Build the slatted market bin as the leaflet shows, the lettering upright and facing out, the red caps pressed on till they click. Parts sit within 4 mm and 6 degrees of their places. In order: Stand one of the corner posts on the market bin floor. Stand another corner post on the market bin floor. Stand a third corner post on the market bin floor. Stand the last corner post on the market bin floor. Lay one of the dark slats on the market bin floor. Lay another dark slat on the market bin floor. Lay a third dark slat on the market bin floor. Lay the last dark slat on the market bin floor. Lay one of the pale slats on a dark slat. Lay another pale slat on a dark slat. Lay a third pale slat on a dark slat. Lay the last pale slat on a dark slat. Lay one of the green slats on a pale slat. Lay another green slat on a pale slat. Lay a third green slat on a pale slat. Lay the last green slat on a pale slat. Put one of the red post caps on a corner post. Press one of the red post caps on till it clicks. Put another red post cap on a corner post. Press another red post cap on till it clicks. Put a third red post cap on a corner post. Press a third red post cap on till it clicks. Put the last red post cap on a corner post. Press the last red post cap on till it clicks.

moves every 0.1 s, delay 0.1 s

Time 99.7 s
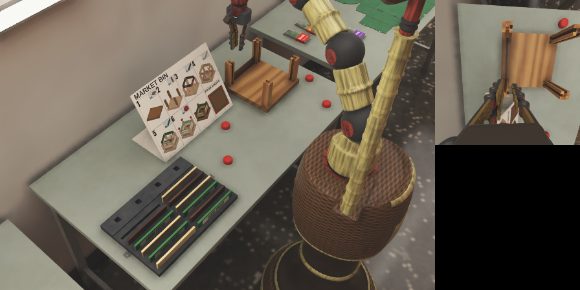C548 R512817664500600500588500453024e562703582

R478499445500474500500
R479502445499474500500
R479504446499475500500
R479505446499475500500
R478505446499475500500
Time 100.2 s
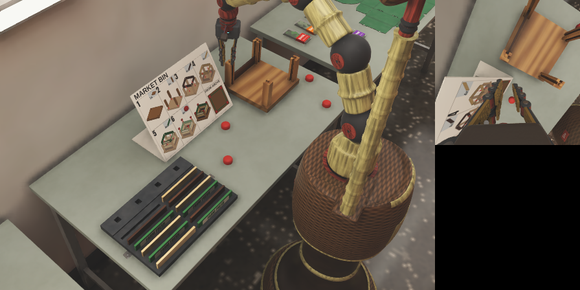C548 R500819636501600500600499497024e559695567

R478505445499475500500
R478505445500475501500
R479506445500474501500
R479505446499474500500
R479505447499475500500
